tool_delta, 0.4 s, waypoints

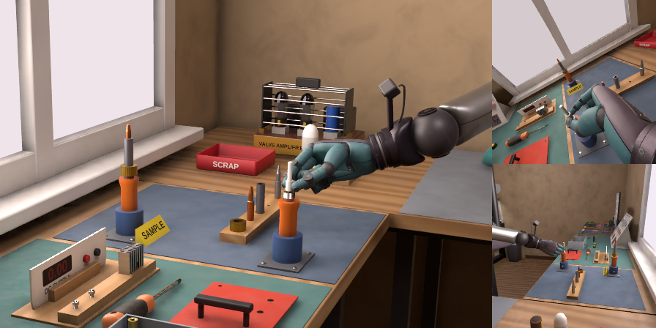R 83 344 1241, -70 45 -55, -62 1 79, 1, tips 16 35 124, 16 58 125, 7 44 65, -10 42 58, -22 41 52. Camera 471, 1 25 97, 100 -2 0

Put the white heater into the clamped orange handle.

R506500498500500500499t500506498i501495498m500500500r500500500l500500500
